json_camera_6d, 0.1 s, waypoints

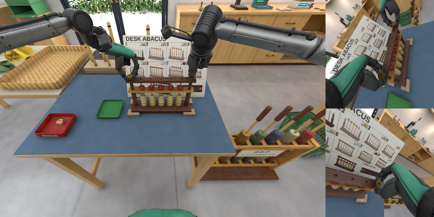R 115 -133 506, -1 68 73, 30 -70 65, 18, tips 15 30 124, 24 62 125, 6 64 126, -10 41 57, -22 41 52. L -133 -132 506, -2 68 74, -75 47 -46, 18, tips 16 -29 124, 24 -62 126, 7 -62 125, -10 -40 57, -21 -40 52. Base. Camera 475, 0 -68 -74
{"right": {"position": [0.115, -0.133, 0.506], "rotation": [-0.954, -0.227, 0.196, 0.299, -0.697, 0.651], "gripper": 0.018, "thumb": [0.015, 0.030, 0.124], "index": [0.024, 0.062, 0.125], "middle": [0.006, 0.064, 0.126], "ring": [-0.010, 0.041, 0.057], "little": [-0.022, 0.041, 0.052]}, "left": {"position": [-0.133, -0.132, 0.506], "rotation": [0.659, 0.563, -0.498, -0.751, 0.473, -0.460], "gripper": 0.018, "thumb": [0.016, -0.029, 0.124], "index": [0.024, -0.062, 0.126], "middle": [0.007, -0.062, 0.125], "ring": [-0.010, -0.040, 0.057], "little": [-0.021, -0.040, 0.052]}, "base": [0.000, 0.000, 0.000]}

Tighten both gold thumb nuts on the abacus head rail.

{"right": {"position": [0.116, -0.135, 0.507], "rotation": [-0.419, -0.672, 0.610, 0.908, -0.300, 0.294], "gripper": 0.003, "thumb": [0.016, 0.047, 0.119], "index": [0.022, 0.053, 0.123], "middle": [0.006, 0.056, 0.122], "ring": [-0.011, 0.043, 0.056], "little": [-0.022, 0.042, 0.051]}, "left": {"position": [-0.133, -0.132, 0.506], "rotation": [-0.106, 0.737, -0.667, -0.994, -0.091, 0.057], "gripper": 0.004, "thumb": [0.017, -0.044, 0.119], "index": [0.022, -0.052, 0.123], "middle": [0.006, -0.056, 0.122], "ring": [-0.010, -0.042, 0.056], "little": [-0.021, -0.040, 0.052]}, "base": [0.000, 0.000, 0.001]}
